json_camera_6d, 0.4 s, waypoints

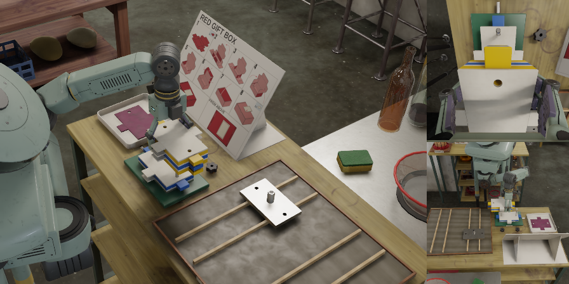R -119 -6 1510, -3 77 64, 81 -36 46, 89. Base. Camera 1126, 3 -76 -65
{"arm": {"position": [-0.119, -0.006, 1.510], "rotation": [-0.583, -0.531, 0.614, 0.812, -0.356, 0.463], "gripper": 0.089}, "base": [0.000, 0.000, 0.000]}

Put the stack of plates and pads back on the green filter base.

{"arm": {"position": [-0.156, -0.035, 1.552], "rotation": [-0.585, -0.533, 0.612, 0.811, -0.359, 0.463], "gripper": 0.070}, "base": [0.000, 0.000, 0.000]}
